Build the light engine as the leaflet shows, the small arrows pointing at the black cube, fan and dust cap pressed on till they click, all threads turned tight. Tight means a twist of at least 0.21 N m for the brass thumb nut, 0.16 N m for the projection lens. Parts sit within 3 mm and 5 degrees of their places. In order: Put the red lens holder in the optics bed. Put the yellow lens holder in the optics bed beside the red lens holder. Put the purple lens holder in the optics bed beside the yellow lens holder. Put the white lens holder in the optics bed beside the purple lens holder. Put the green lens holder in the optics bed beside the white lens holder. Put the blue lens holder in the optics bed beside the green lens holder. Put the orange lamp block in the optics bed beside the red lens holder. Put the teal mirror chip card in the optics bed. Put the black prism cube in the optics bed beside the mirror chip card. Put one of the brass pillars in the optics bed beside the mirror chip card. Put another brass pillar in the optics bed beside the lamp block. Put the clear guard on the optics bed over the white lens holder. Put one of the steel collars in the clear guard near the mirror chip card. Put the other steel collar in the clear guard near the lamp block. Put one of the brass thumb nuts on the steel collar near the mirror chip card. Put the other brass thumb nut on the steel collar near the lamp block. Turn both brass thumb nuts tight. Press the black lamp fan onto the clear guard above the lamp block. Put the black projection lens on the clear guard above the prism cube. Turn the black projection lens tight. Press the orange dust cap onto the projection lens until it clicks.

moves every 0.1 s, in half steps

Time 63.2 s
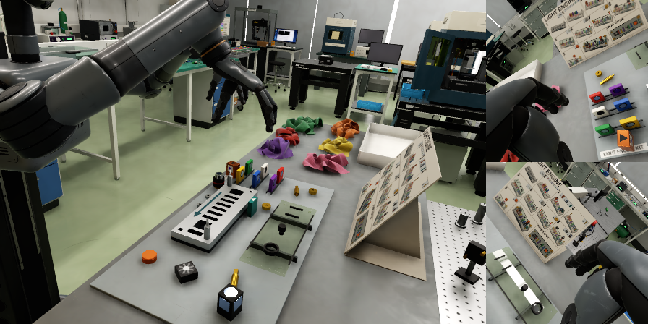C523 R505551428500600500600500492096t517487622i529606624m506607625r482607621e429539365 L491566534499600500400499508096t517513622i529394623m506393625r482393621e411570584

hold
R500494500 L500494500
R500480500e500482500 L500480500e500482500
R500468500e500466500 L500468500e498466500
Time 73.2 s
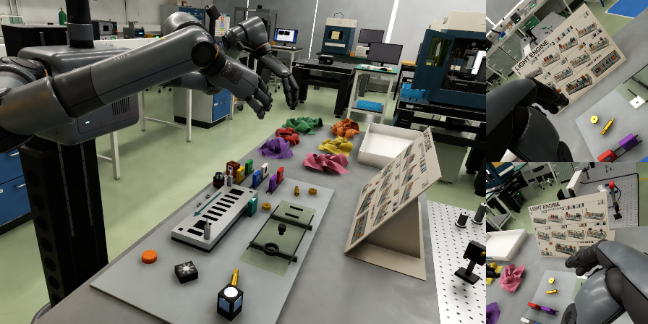C523 R505539451509549587591532473096t517487622i529606623m506607625r482607621e407544377 L530559515499600500410499544096t517513622i529394623m506393625r482393621e473563591

R501436533600516513500e478538491
R509428509606520521500e479542493
R517424480612524527500e477542494
R523434453614528533500e476548496
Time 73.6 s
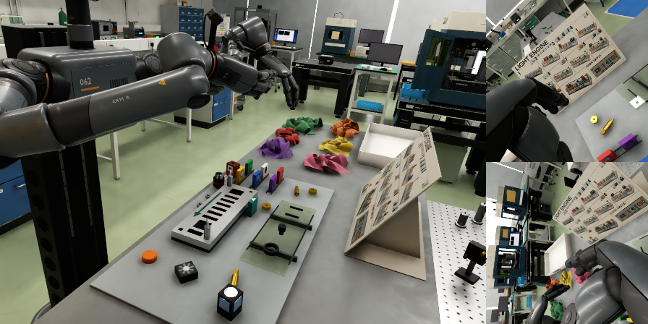C523 R508521451522476595580560496096t517487622i529606623m506607625r482607621e402552375 L530559515499600500410499544096t517513622i529394623m506393625r482393621e473563591

R530444429613528535500e474546497
R531458418612524536500e478544500
R529470419605518535500e483540502
R523478430594512532500e492540506
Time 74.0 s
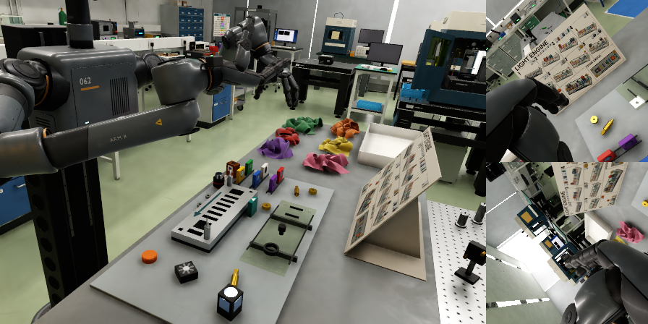C523 R515510433548427549564567537096t517487622i529606623m506607625r482607621e398561375 L529559515499600500410499544096t517513622i529394623m506393625r482393621e473563591

R520486445586508529500e498540510
R515500459577504529500e502540513
R516518470572500533500
R519534479568496538500
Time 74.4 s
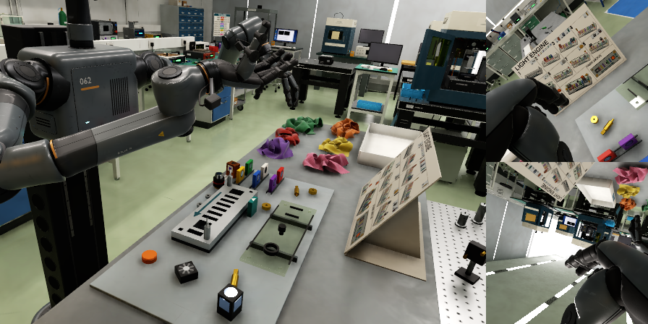C523 R519511424564424510552553567096t517487622i529606623m506607625r482607621e398569377 L529559515499600500410499544096t517513622i529394623m506393625r482393621e473563591

R519552488563494542500e502534513
R516570496559492547500e498538514
R513590498557492557500e495534513
R507608479559498569500e489528510
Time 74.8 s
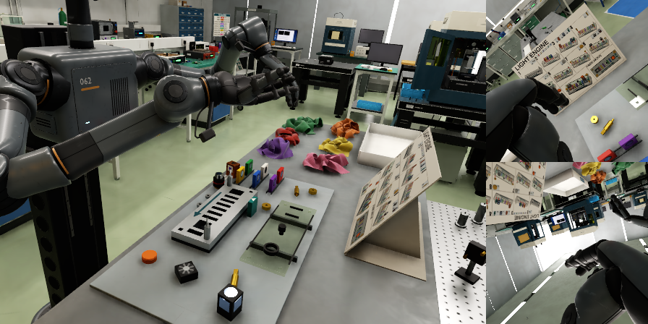C523 R524529420590460483530529591096t517487622i529606623m506607625r482607621e397576380 L530559515499600500410499544096t517513622i529394623m506393625r482393621e473563591

R497630454562504581500e479522504
R481638436561510588500e471512496
R462634432557514588500e470506495
R441624440553516585500e470504495
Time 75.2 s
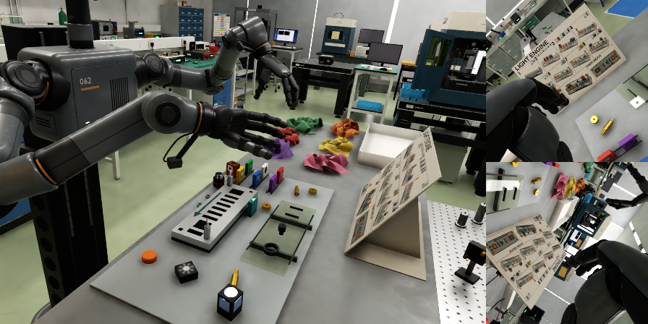C523 R521557408594522473526507596096t517487622i529606623m506607625r482607621e392579380 L530559515499600500410499544096t517513622i529394623m506393625r482393621e473563591

R426608454549516581500e470504495
R417592468546514575500e472502494
R411576477542512571500e475500495
R405560485536510567500e476500496
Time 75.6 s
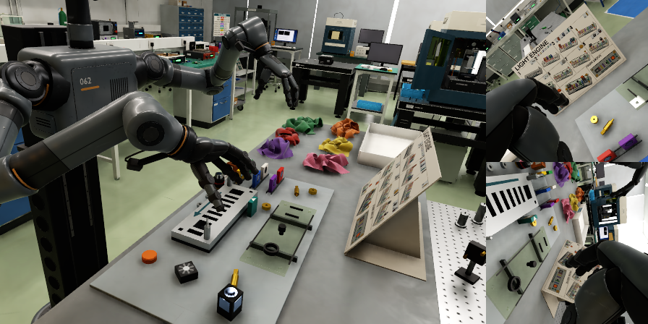C523 R502580401563576483536491593096t517487622i529606623m506607625r482607621e385580379 L529559515499600500410499544096t517513622i529394623m506393625r482393621e473563591

R405544489530508561500e478498495
R409530487525506555500e478498495
R411518484520506548500e478498495
R418510478513506540500e476498496
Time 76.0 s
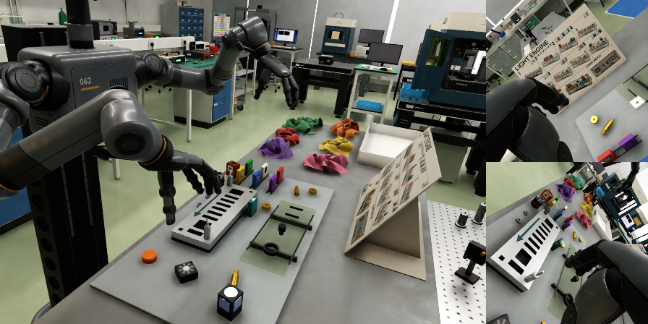C523 R479588398524597499545490589096t517487622i529606623m506607625r482607621e379580378 L530559515499600500410499544096t517513622i529394623m506393625r482393621e473563591

R426504472508506534500e477500498
R436498469505508529500e479496497
R444496468503508523500e479496497
R454496471499508516500e481496498
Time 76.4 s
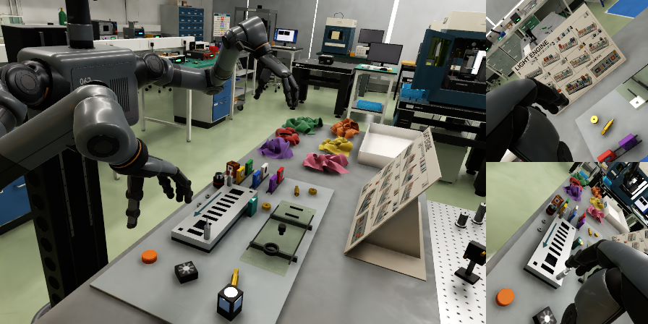C523 R464588392505600501551496586096t517487622i529606623m506607625r482607621e374580377 L529559515499600500410499544096t517513622i529394623m506393625r482393621e473563591

R466496477497506513500e486498498
R477496485497504508500e493498499
R489498492498502505500
hold
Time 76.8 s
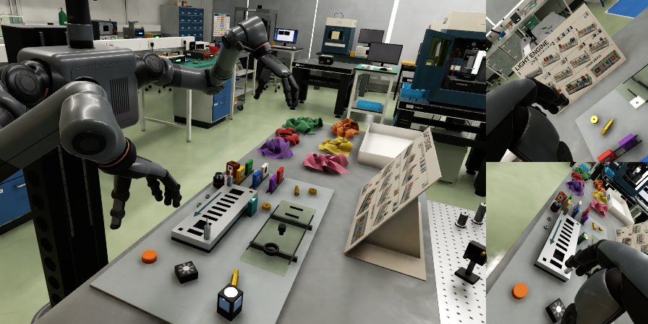C523 R460588389500600500553500585096t517487622i529606623m506607625r482607621e371580377 L529559515499600500410499544096t517513622i529394623m506393625r482393621e473563591

R499500498
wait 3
Lm500510501r500504501
Lm500534493r502523500
Li500501500m500555472r505557482
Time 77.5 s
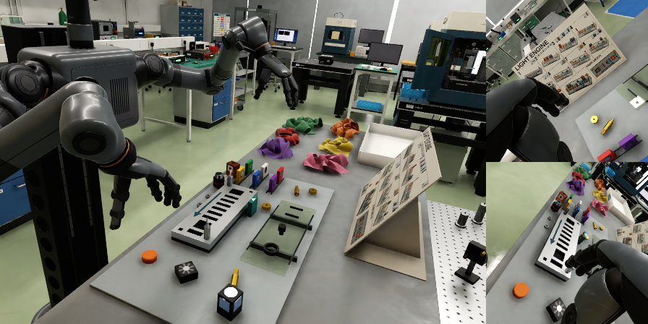C523 R460588389500600500553500585096t517487622i529606623m506607625r482607621e372580377 L529559515499600500410499544096t517513622i529394623m506406625r483400622e473563591

Lm500550457r505560457
Lm500529462r503541450
Lm500509479
Lm500503492
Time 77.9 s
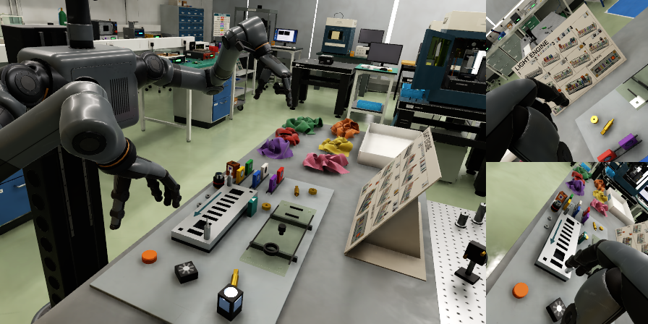C523 R460588389500600500553500585096t517487622i529606623m506607625r482607621e372580377 L529559515499600500410499544071t517513622i529395624m506456581r487460574e473563591

Lm500501494r500500494
L500502500500502500500t500496501i499509501m500500496r500499496
L503512501500510500500t500491502i499514502
L505524502500518500500t500489501i499516501
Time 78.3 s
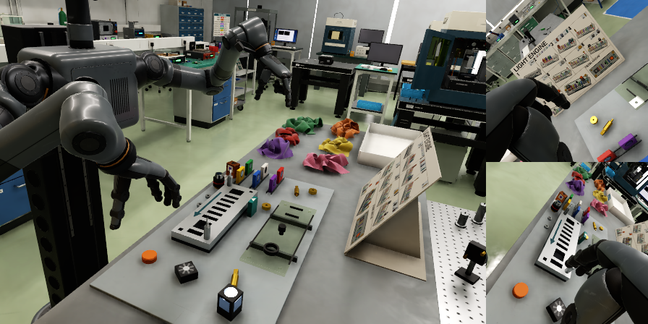C523 R460588389500600500553500585096t517487622i529606623m506607625r482607621e372580377 L530559515499600500411499545066t517511622i528400624m506456575r487460568e472564591

L510536502500526500500t500488500i499513500
L512542501500532500500t500488500i499510500
L512544501500534500500t500488500i500505500
L512546501500534500500i500507500m500500499r500500499
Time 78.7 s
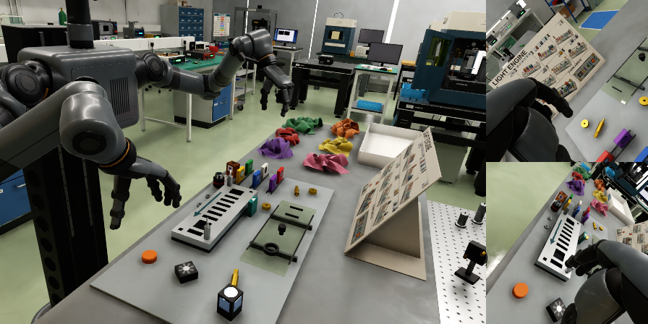C523 R460588389500600500553500585096t517487622i529606623m506607625r482607621e372580377 L532568515499600500424499565041t517494623i527417625m506456575r487460567e470570592

L513546503500536500500t500499500i500501500m500500499
L513546503500536500500t499500500i500501500m500501500
L513546503500534500500t499499500i500498500m500500501
L512546501500534500500t500498500r500500501
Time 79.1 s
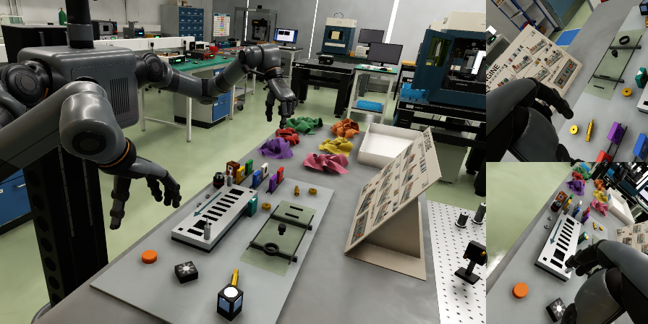C523 R460588389500600500553500585096t517487622i529606623m506607625r482607621e372580377 L535578516499600500444499583037t517491624i527419625m506457575r487460566e468574591

L512546501500536500500
L512546501499536498500
L512546501499534498500t500499500
L513546503500534500500
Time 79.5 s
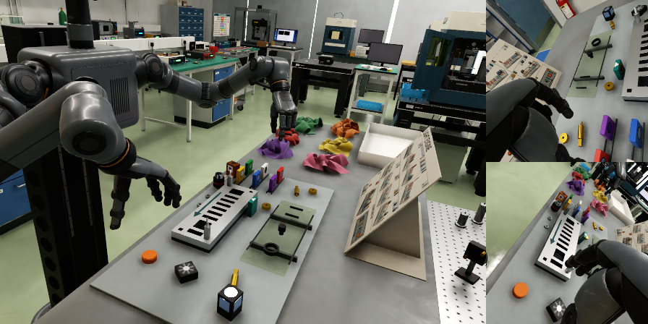C523 R460588389500600500553500585096t517487622i529606623m506607625r482607621e372580377 L537588516500600500467500595036t517490624i527418625m506456575r487460567e468577589

L513544503500534500500
L512546501500536500500
L513544500500536500500
L513544503500534500500
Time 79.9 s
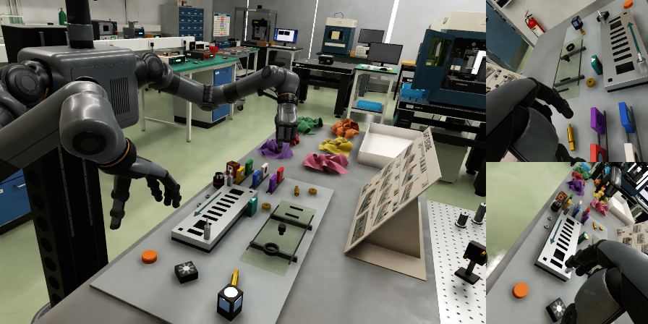C523 R460588389500600500553500585096t517487622i529606623m506607625r482607621e372580377 L540598516500600500494500600036t517489624i527418625m506456575r487460567e471579585

L513544503500534500500
L513546503502534499500
L512546501502532499500
L510542502500528500500
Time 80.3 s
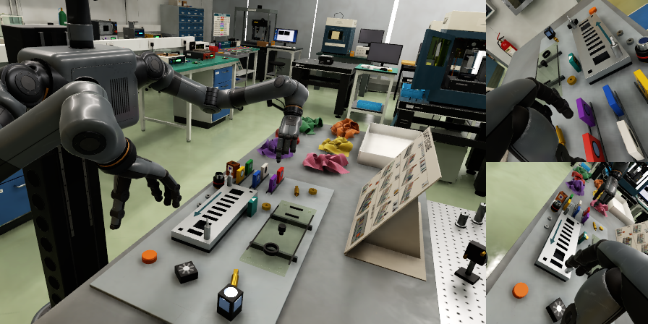C523 R460588389500600500553500585096t517487622i529606623m506607625r482607621e371580377 L542607517500600500516500599036t517489624i527418625m506456575r487460567e475580579

L505536502500520500500
L503526501500510500500
L500512500
hold
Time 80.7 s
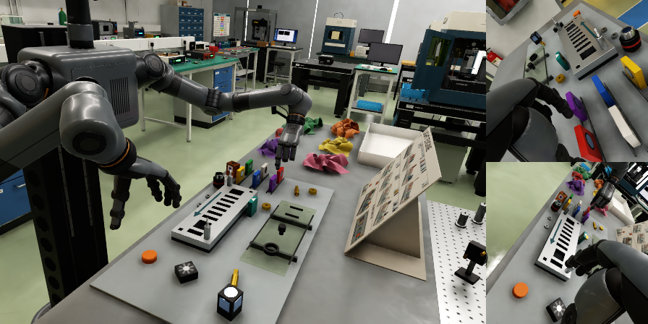C523 R460588389500600500553500585096t517487622i529606623m506607625r482607621e371580377 L544614517500600500528500596036t517489624i527418625m506456575r487460567e476580577

hold
L500508500
L500516500
L499524498
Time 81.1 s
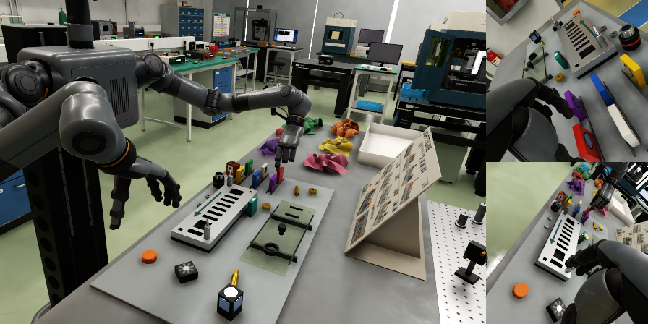C523 R460588389500600500553500585096t517487622i529606623m506607625r482607621e372580377 L543616517500600500528500596036t517489624i527418625m506456575r487460567e476581577

L502526499499500498500t500498500i500503500
L500524500m500500499r500500499
L500518500t500492499i499509499m500500497r500500498
L500510500t500501500i500501500m500500499r500500499
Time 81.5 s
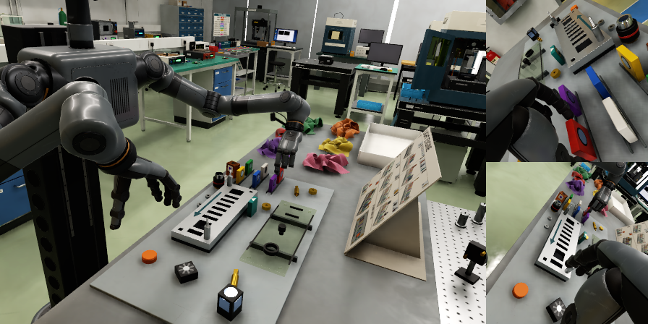C523 R460588389500600500553500585096t517487622i529606623m506607625r482607621e372580377 L544620517500600499528500596033t517488623i526421625m506456575r487460567e475583576

Lt500493500i499507500m500500499
Lt500501500i500497500m500500502r500500501
Lt500496500i499505500m500500501
Lt500501500i500501500
